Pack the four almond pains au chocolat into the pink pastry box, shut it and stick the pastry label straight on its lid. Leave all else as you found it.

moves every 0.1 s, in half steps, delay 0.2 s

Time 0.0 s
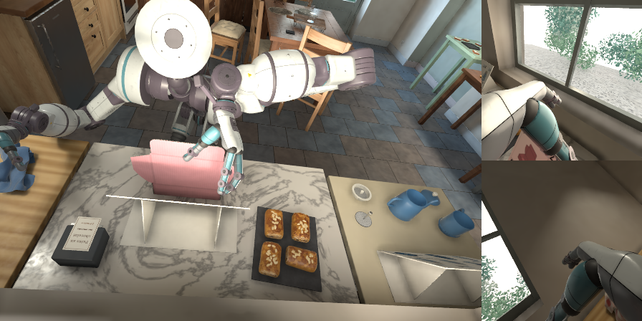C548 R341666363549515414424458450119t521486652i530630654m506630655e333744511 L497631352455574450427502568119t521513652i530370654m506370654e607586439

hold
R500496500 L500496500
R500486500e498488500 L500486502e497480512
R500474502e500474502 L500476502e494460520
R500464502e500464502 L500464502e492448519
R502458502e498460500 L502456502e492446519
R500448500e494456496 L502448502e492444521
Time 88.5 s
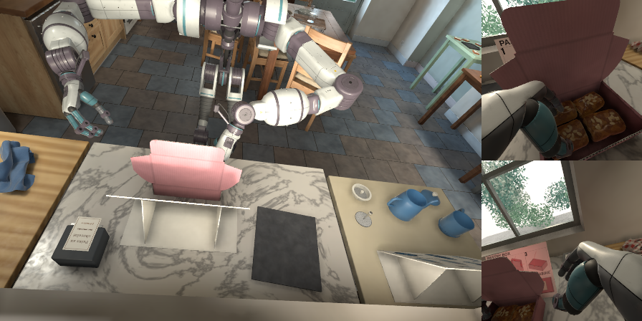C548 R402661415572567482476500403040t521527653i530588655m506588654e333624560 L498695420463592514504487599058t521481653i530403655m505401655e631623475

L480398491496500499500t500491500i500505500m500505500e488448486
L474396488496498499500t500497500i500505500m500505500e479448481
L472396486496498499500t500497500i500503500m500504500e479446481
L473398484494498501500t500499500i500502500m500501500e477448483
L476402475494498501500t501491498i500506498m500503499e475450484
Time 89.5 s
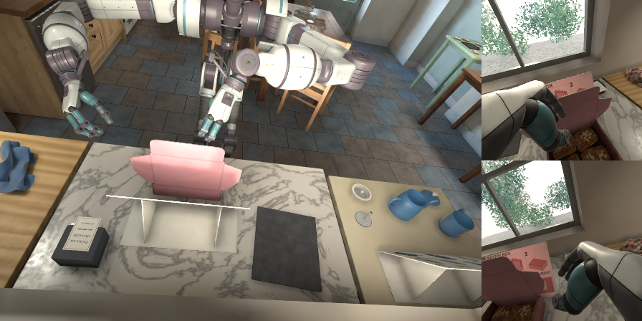C548 R402661416572567482476500403040t521527653i530588655m506588654e333624560 L488642408463593505502495600027t522465653i530419654m505417654e620597466

L489492441t500506502
L491508445496498501500
L495514458
L496508474496500501500
L500502488
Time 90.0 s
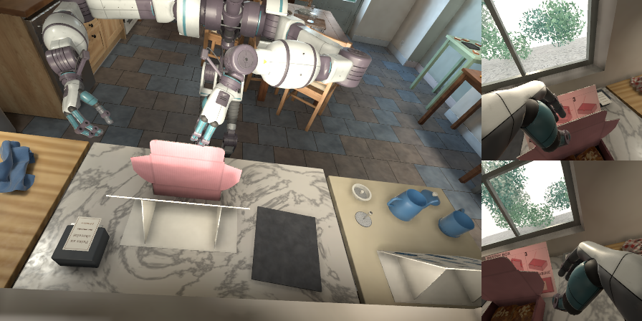C548 R402661415572567482476500403040t522527653i530588655m506588654e333624560 L485638393463593502500498600030t521468653i530417655m506417655e614597463

hold
hold
hold
L496506501e500498500
L494514501e493498497
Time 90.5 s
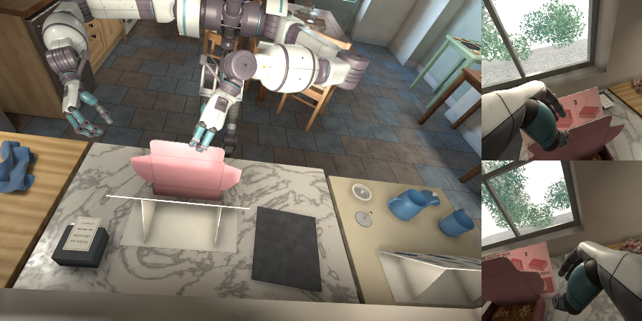C548 R402661416572567482476500403040t521527653i530588655m506588654e333624560 L485638391463593500501500600030t521468653i530417655m506417655e613598462

L490524502
L486532502
L484538500
L484538500
L486528502
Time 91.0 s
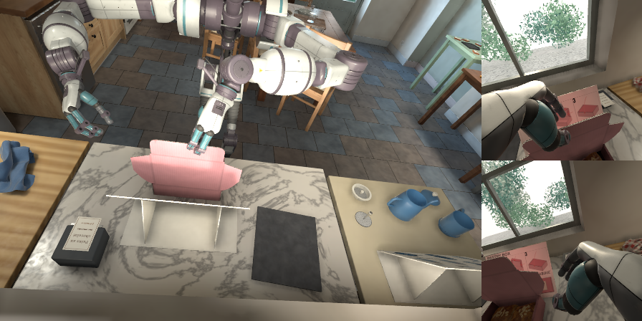C548 R402661416572567482476500403040t521527653i530588655m506588654e333624560 L482644391463593500501500600030t521468653i530417655m506417655e611601461

L492516501
L498508500
hold
L500500500
Lt500497500i500502500m500502500
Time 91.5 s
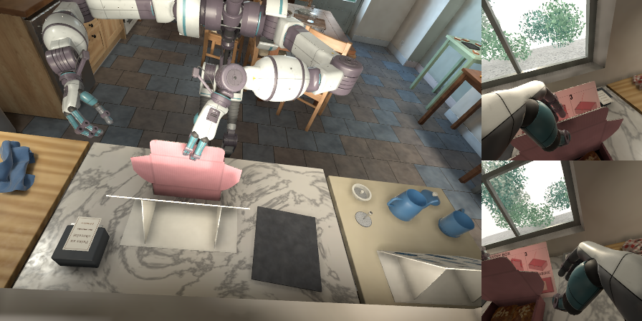C548 R402661416572567482476500403040t521527653i530588655m506588654e333624560 L480650391463593500501500600030t521468653i530417655m505417655e610603460

Lt500493500i500505500m500505500
Lm500505500
Lt500494500i500505500m500506500
Lt500495500i500505500m500506500
Lt500496500i500505500m500506500
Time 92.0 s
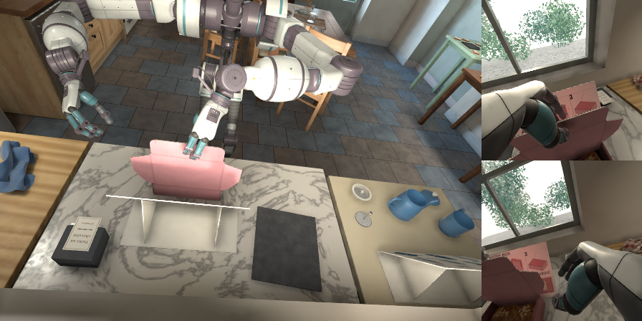C548 R402661416572567482476500403040t522527653i530588655m506588654e333624560 L480650391463593500501500600019t522461653i530422655m506422655e610603460

Lt500495500i500505500m500506500
Lt500495500i500505500m500506500
Lt500495500i500505500m500506500
Lt500495500i500506500m500506500
Lt499495500i500506500
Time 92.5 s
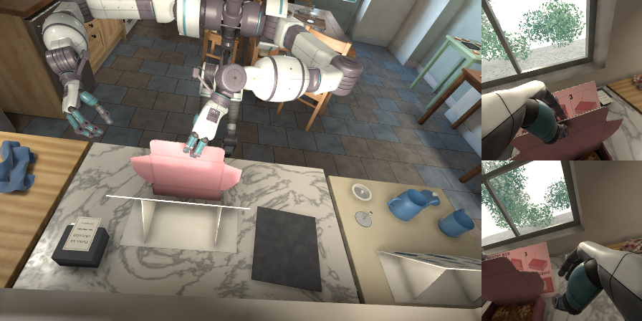C548 R402661415572567482476500403040t521527653i530588655m506588654e333624560 L480650391463593500501500600003t522454654i530430655m506431655e610603460

Lt500495498i500503498m500502498
Lt501485494i500507496m501505496
Lt503476490i500513494m501508495
Lt503475490i499515494m501509496
hold
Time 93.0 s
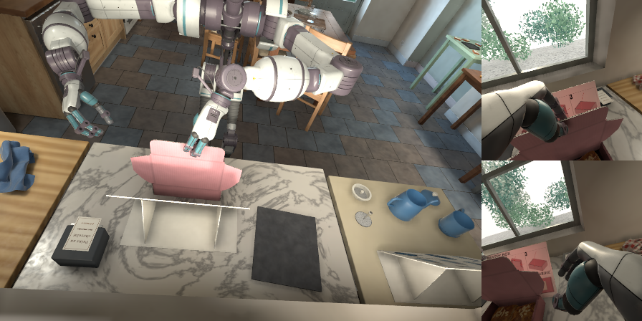C548 R402661415572567482476500403040t521527653i530588655m506588654e333624560 L480650391463593500501500600000t522451653i530433654m506433654e610603460

Lm501509496
Li500514494
L500498500
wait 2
L501498494e496492499
L500498486
L501500478496500501500
L500504472492500501500
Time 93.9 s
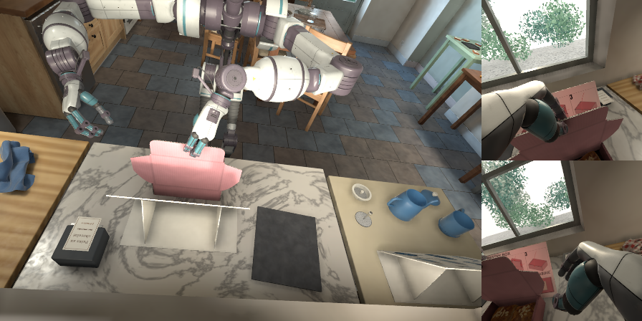C548 R402661415572567482476500403040t521527653i530588655m506588654e333624560 L480650390463593500501500600000t522451653i530434654m506433654e609602460

L500504476482500501500
L502506486476500500500
L501508492472500500500e511514504
L501510494470498501500
L500512500469500499500
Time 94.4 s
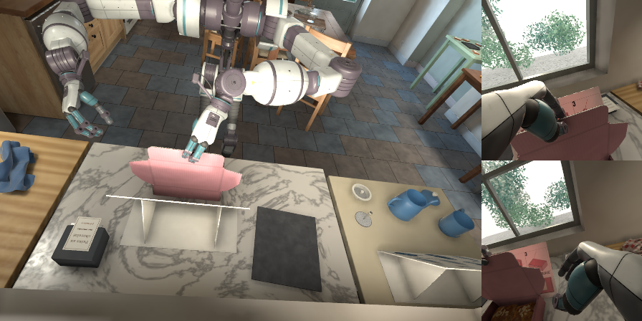C548 R402661415572567482476500403040t521527653i530588655m506588654e333624560 L480650384462592487501514599000t522450653i530432654m507434654e610606460

L500514502471500498500t502478491i499517493
L501518504472500500500
L501520504472500500500e509538507
L501524506471500498500e505540505
L501530506471500498500t501480492i500520492e505546507
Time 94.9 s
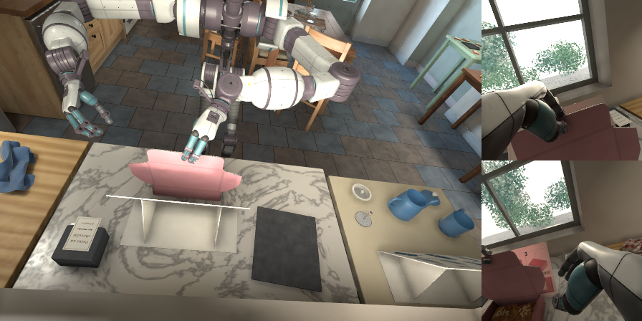C548 R402661416572567482476500403040t521527653i530588655m506588654e333624560 L480651383462585463501540592000t523449652i529430655m507433655e613613462

L500536510472500500500t501479491i500519492e503554508
L500540510472500500500e501556508
L500548512471500498500e502564510
L498550514471500498500e500564510
L499556518474500500500e498566512
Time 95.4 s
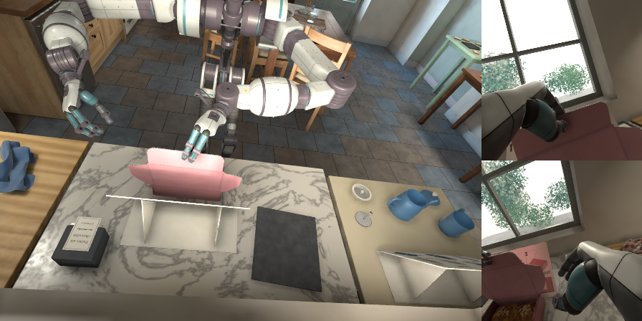C548 R402661416572567482476500403040t521527653i530588655m506588654e333624560 L480653386462571441500564577000t524445651i530427656m507431655e614624464

L497556523474500500500e496562513
L498552525476500500500e496556513
L498550525480500501500e496552513
L499546518486500500500t501479491i499517494m500514494e496542511
L500540510492500499500e495530507
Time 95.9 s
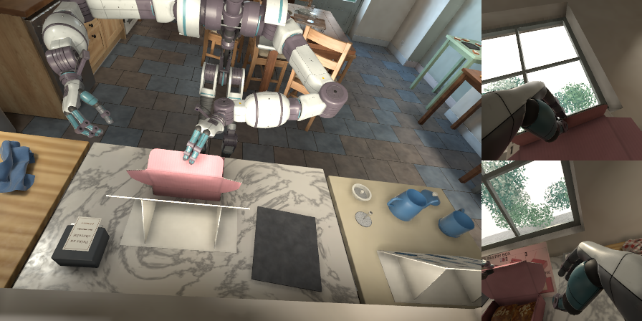C548 R402661416572567482476500403040t521527653i530588655m506588654e333624560 L480662391462554425501581558000t523448652i530430655m506428656e614639467

L499534504498500500500i499517493e497520505
hold
hold
hold
L500518502510502500500t501488496i500509497m500509497
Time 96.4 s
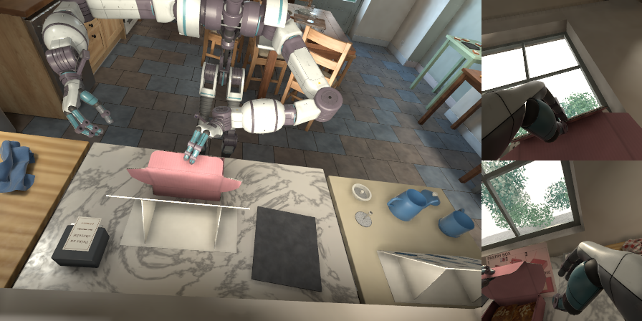C548 R402661416572567482476500403040t521527653i530588655m506588654e333624560 L480665393463546419500587550001t522450652i529431655m506425656e613643468

L501514504t501500500i500501500m500501500
L501506506514502502500t500501500i500499500m500499500
L499494508514502502500
L500482510514500500500t500500499i500500499m500500499
L500478512512500500500t500501500e505474495
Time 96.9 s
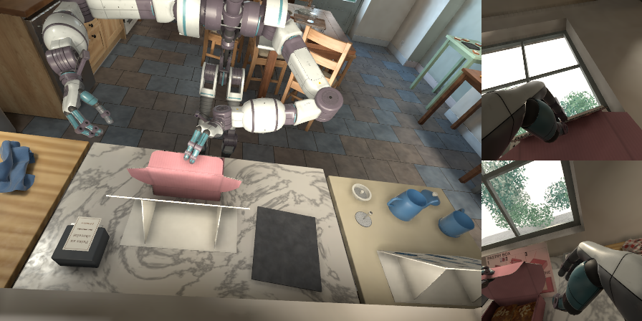C548 R402661416572567482476500403040t521527653i530588655m506588654e333624560 L480665394462550422500584554006t522452653i529428656m506423657e614641468

L500478512512500500500t500505500i500496500m500495500e505472495
L500476512510500500500t500510501i500492500m500494499e506476497
L501472518508500501500t500513501i500490500m500493499e508476497
L505470521508500501500t500514501i500489500m500493499
L513468530506500499500t500510500m500495499
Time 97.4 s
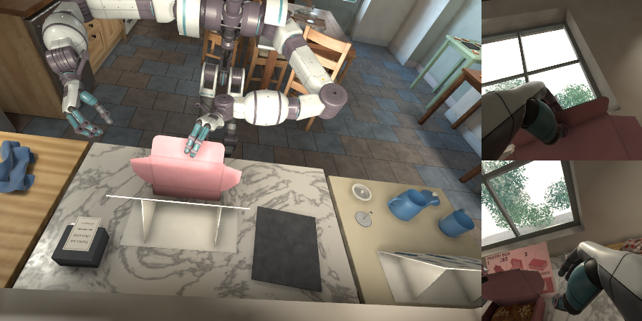C548 R402661415572567482476500403040t521527653i530588655m506588654e333624560 L480658398462557427500579561016t522458653i529423655m506419656e616635467

L524462535
L542464536e544474521
L561464529e560468533
L578466518502500502500m500501500e576468549
L590470508505500503500e585472562
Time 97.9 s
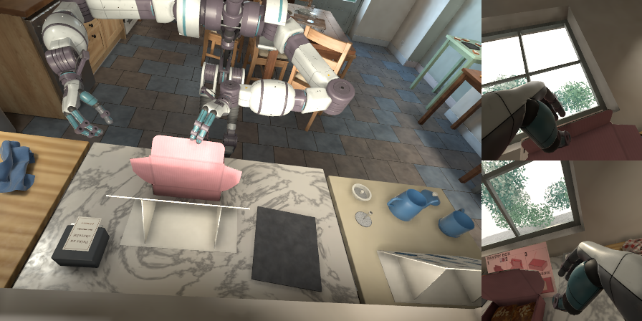C548 R402661415572567482476500403040t522527653i530588655m506588654e333624560 L487649406462559429500577564036t522470653i529414655m506413654e626629472

L589480498509500509500e579476565
L582492491514498512500e570482562
L573502485517498518500e558486558
L566508480521498521500e549488553
L565514478524496523500e542494550
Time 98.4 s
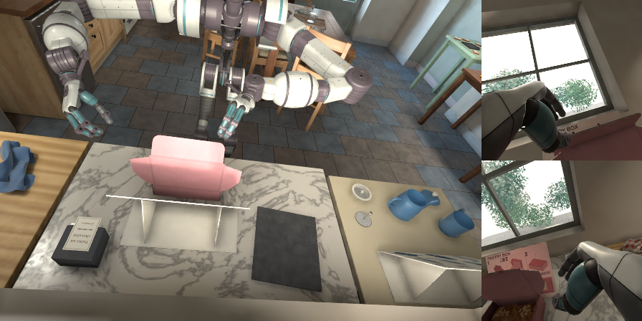C548 R402661416572567482476500403040t522527653i530588655m506588654e333624560 L510644407459562433494571570035t522470653i529414655m506414654e646623488

R502502500t500501500i500498500m500499500 L565514478524496525500e540492550
R507502495500502498500t500502500 L565512476524496525500
R514504488t500507499i500495499m500498499 L563512478524498523500
R527512476499504496500t499500500i500499500m500501500 L559518479524498523500
R539512466497508494500t500505500i500497500m500498500 L555520477524496525500
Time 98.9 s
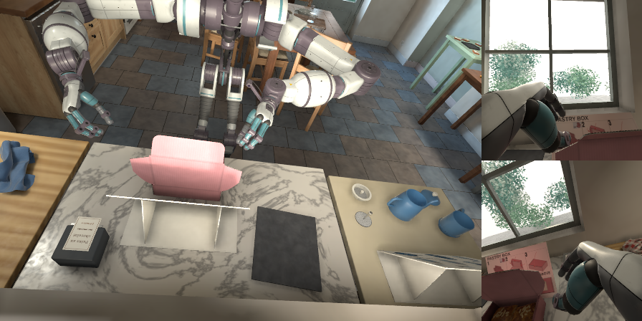C548 R403661415572566481475500403038t522528653i530586655m506588654e334626559 L527647401446565446478551583035t522470653i529414655m506414654e657621502

R546516460497508492500t500498501i500502501m500500501 L543528477524496523500e516492524
R550514458497508492500t500502500i500499500 L527534482524496523500
R552516455497510492500t500498500i500502500m500499500 L510544484524496523500
R550516458497510492500m500499500 L496552485524498523500
R546516460497508492500 L484556486524498523500
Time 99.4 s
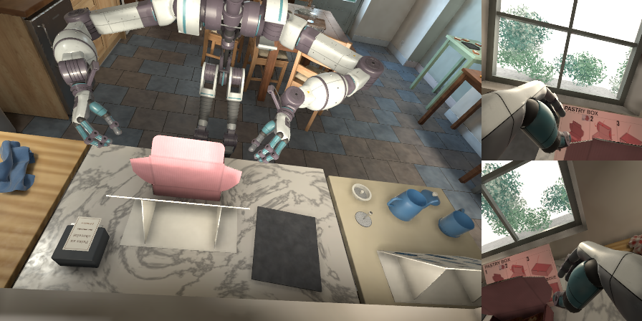C548 R415664405575562476469500405034t521531653i530585655m506587655e341648548 L537654396433562459467525591036t522470653i529414655m506414654e660621507

R543514463497508492500 L482554489521496521500e485516480
R532510473499508494500 L485540492514498514500
R522506482 L489524496509498509500
hold
hold
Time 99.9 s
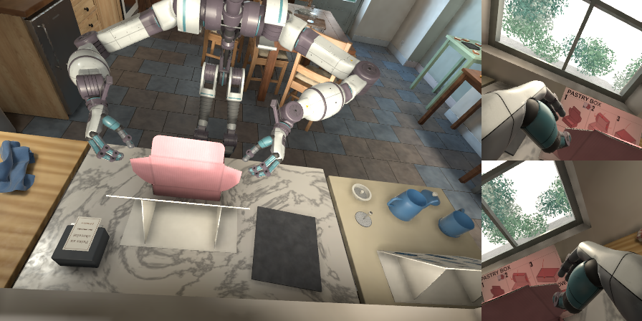C548 R426667395577556469463501407036t521530653i530586655m506586655e349662539 L533667393423556469463502593036t522470653i529414655m506414654e657625503

L500500500
R500500500 L500502500
hold
hold
hold
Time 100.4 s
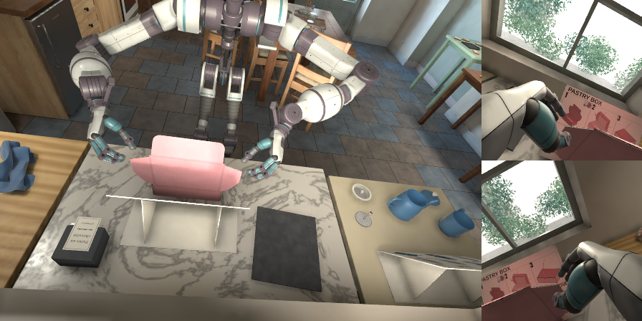C548 R427667395577556469462500407036t521530653i530586655m506586655e349662539 L533668394423556469463500593036t522470653i529414655m506414654e657625503

L500502500
hold
hold
hold
R504504497 L496502499
R509508495 L491506495
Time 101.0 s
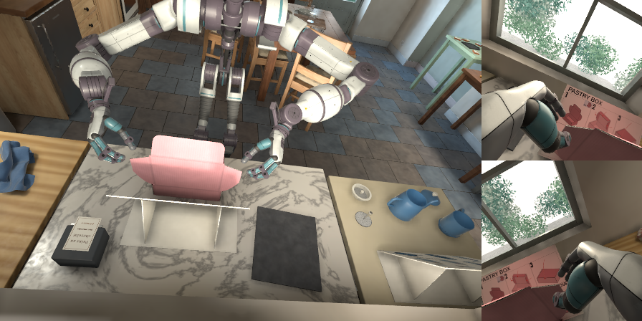C548 R427667394577556469462500407036t521530653i530586655m506586655e349662539 L533668393423556469463500593036t522470653i529414655m506414654e657625503

R517514491 L482512491
R524520488 L474518488
R528524485 L472520488
R528522485 L474520488
R521516491 L480514491
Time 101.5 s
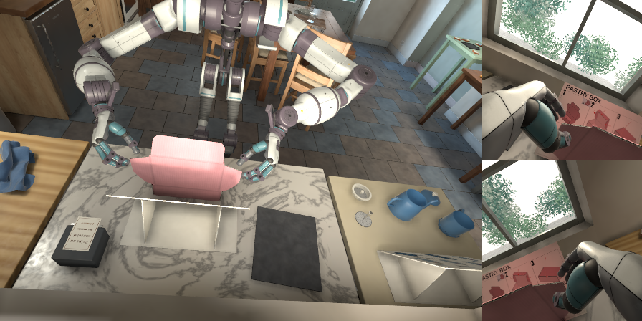C548 R431672392577556469462500407036t521530653i530586655m506586655e353667536 L528672391423556469463500593036t522470653i529414655m506414654e653629499

R513510494 L487508496
L494502499
L498500500500500500500
hold
Rt500501500i500498500m500498500 Lt500499500i500503500m500502500
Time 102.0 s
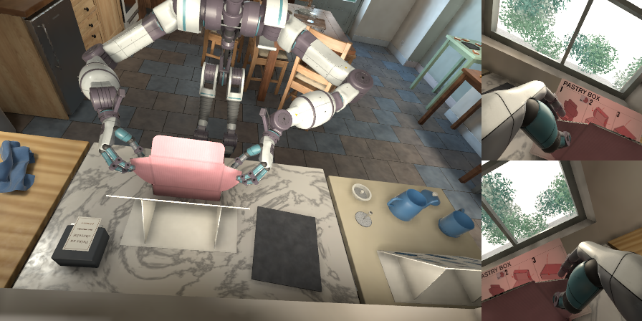C548 R435674390577556469462500407036t521530653i530586655m506586655e355670534 L524674390423556469463500593036t522470653i529414655m506414654e651631496

Rt500505500i500495500m500495500 Lt500495500i500507500m500505500
Ri500495500m500495500
Ri500495500m500495500 Lt500496500i500507500m500505500
Rt500504500i500495500m500495500 Lt500496500i500507499m500505500
Ri500495500m500495500 Li500507499m500505500
Rt500504500i500495500m500495500 Lt500496500i500506500m500505500
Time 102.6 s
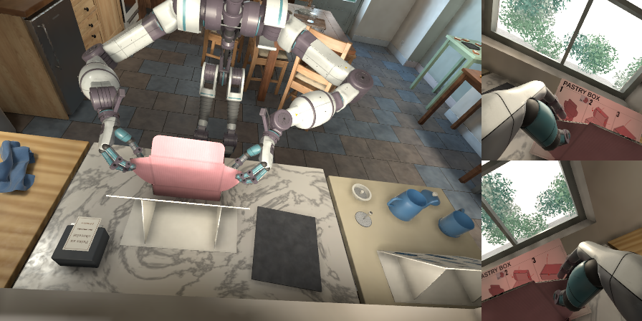C548 R435674390577556469462500407024t521535653i530580655m506579655e355670534 L524674390423556469463500593023t522465653i529423655m506421654e651631496

Rt500504500i500494500m500495500 Lt500496500i500504500m500505500
Rt500504500i500494500m500495500 Lt499496500i500504500m500505500
Rt500504500i500494500m500495500 Lt499496500i500506500m500505500
Rt500504500i500494500m500495500 Lt500495500m500505500
Rt500504500i500494500m500494500 Lt500495500i500505500m500505500
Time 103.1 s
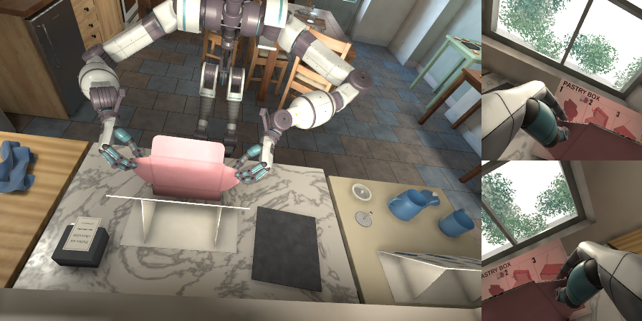C548 R435674390577556469462500407010t522541653i530571655m506572655e355670534 L524674390423556469463500593009t521459653i529431655m506428655e651631496

Rt500504500i500495500m500494500 Lt500495500m500505500
Rt500503499i500497499m500498499 Lt500496499i500503499m500502499
Rt501513496i500492496m500496497 Lt501487495i500509496m500504497
Rt502522492i500487494m501493496 Lt503478491i500514493m500507495
Rt503524491i499486494m501492496 Lt503476490i499515493m501508495
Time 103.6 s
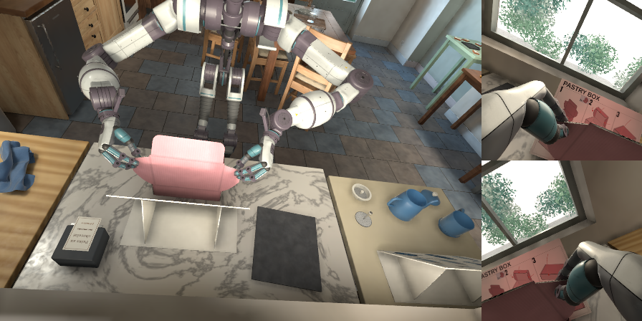C548 R435674390577556469462500407001t522544653i530564654m506568655e355670534 L524674390423556469463500593001t521455653i529436654m506431655e651631496

Rt503524491i499486494m501491496 Lt503476491m501508496
Li499515494
Rm500491496
hold
hold
R501500506500504500500 L501500506500496500500
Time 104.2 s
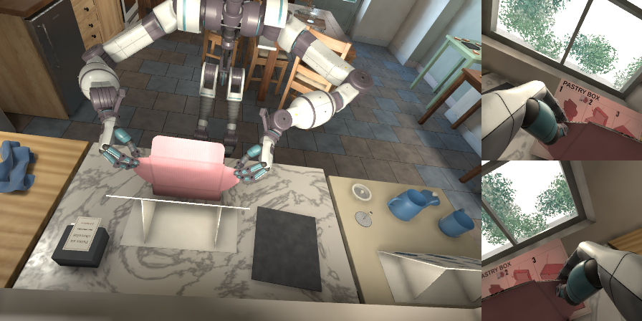C548 R435674390577556469463500407000t522546653i530563654m506567655e355670534 L524674390423556469463500593000t521454652i530437654m506432654e651631496

R502500512500510500500 L500500512500492500500
R504500524500516500500 L495500523500484500500e498510498
R507500533500522500500 L493500531500478500500
R511500535500526500500 L487500536500474500500
R517500532500528500500 L483500533500472500500
R521500529500530500500 L478500530500472500500
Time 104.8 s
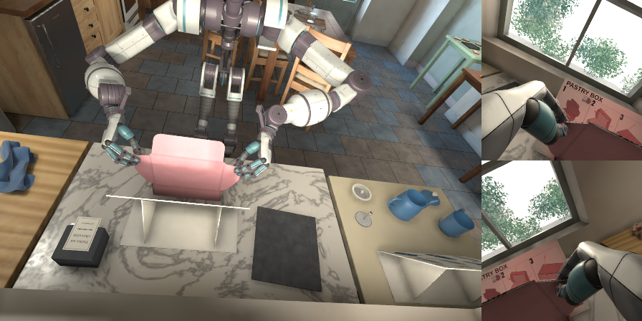C548 R435674395572556459450500413000t521546653i530563654m506567655e359678540 L524674395428556459451500587000t521453652i530437654m506432654e650635496

R526500526500528500500 L472502527500472500500e458526462
R532502523500526500500 L467502523500474500500
R533500519500526498500 L465500522500476500500
R537502516500524500500 L462502518502476500500i498518492m500506498
R541500514500522500500i499483493m500495497 L460502514502478498500
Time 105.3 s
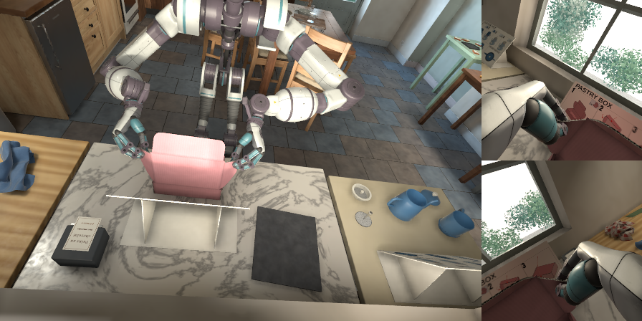C548 R439674402558556441429500429000t522547652i530564654m506565654e372693542 L521674401441555442430500571000t522452652i530435655m506434653e640643489

R540502508500518500500 L459502510500480498500
R539502504502516500500e552530472 L460506506500482500500t504477491i504518492m500502499e436540465
R541504502502514500500i498483492m501498499e548526470 L462506500502486500500e439544473
R540502500500512502500 L464506500502488500500e442542477
R538502498500506502500m501496499 L468500501500492500500t498477490m500499500e453534485
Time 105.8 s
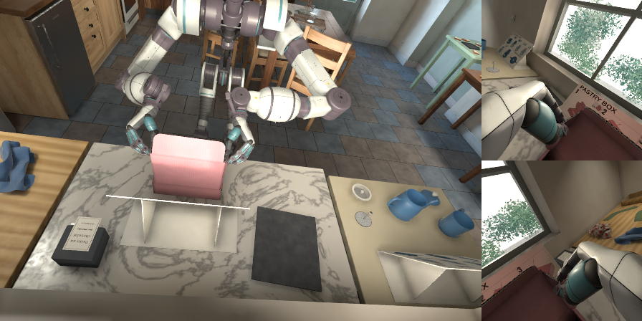C548 R445674404545555430416500446000t525546653i531567655m506562652e387703537 L513673404454555431417500555000t524454653i529433655m506437652e625652479

R530504497502500500500t499518493i500484494m500496498 L472500502t497482493i496516494m500502499e469528495
R520504499502492498500t500506498i501494498m500498499 L480498501t498494498i498506498m500501499
R512504500502486498500t500499500i501498500m500499499 L488502502498512500500t499501500i500501500m500501500
R500504498502480498500i501499500m500499499 L500500500498520500500t499501500i501502499m500500499
R490506498502476498500t499499500i500498499m500500499 L512502500500526500500t499501500i501502499
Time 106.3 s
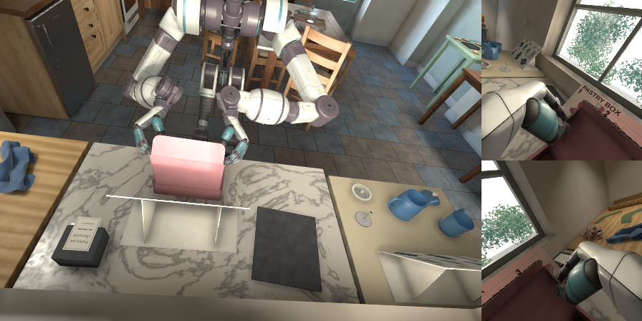C548 R448673404540556427412499452002t526546653i529571656m506565654e391705535 L511674404460556428413500549001t528454653i532428656m506436652e619658478

R481506497502472500500t499500500i500498499 L522502499500528500500t499500500m500499500
R475506494502470500500t498498500i500500499m500503500 L528500496500530500500t499502500i500501499m500497501
R470502492502468500500t497493500i500507499m500509501e419442527 L529498493500532500500t497507499i500493499m500491501e574460547
R471498494500466500500t496489500i500514500m500513502e415432525 L530496495502532500500t495511500i499488499m500487502e572454547
R470494501500466500500t497488500i500516499m500515502e417424523 L530494499502534500500t495512500i499486498m500485501e569452550
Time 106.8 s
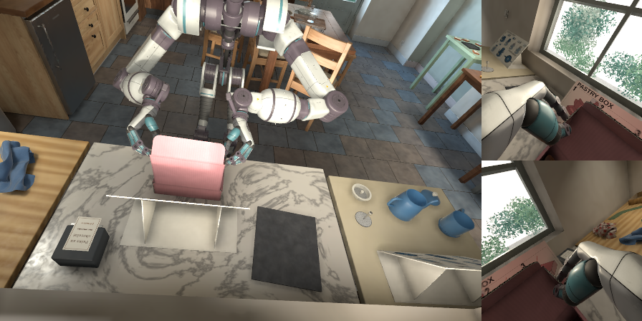C548 R444674404554556438425500434006t525543653i530572655m506566653e374695541 L515674403445556438426501567006t528457653i533427656m506434652e636651488

R468492505502466502500t498488500m500514501 L531494503502534498500t496511500i496488498e567452550
R468490505503466504500m500511500 L531490505504534497500t498508500i497494499m500489501
R468490505503464504500t499496500i500501500 L531490505504536497500t499504500i498498501m500492501
R468494501503464504500 L535492501504536497500
R465496497503466504500t500501500 L538496498503534495500
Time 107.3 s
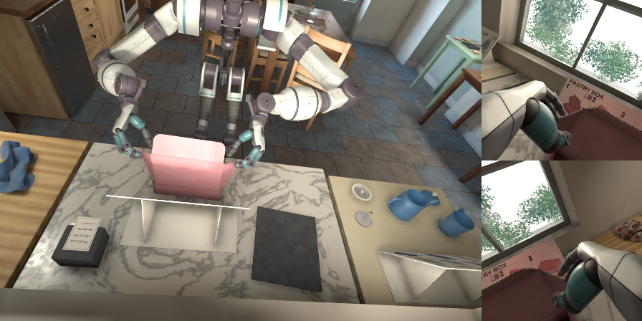C548 R437673405569559458449499414040t522527653i530589654m506587654e353672546 L522672405430559459449500586038t522472653i530411654m506416654e652639500

R461498494503466504500t500501500 L540498494501534496500e535442533
R458500488503466506500 L541500490501534496500e528438524
R460500480503466506500 L537500480503534495500e518438509
R469500472503466506500 L532500471503534495500
R485498466501472504500 L518496463501528496500
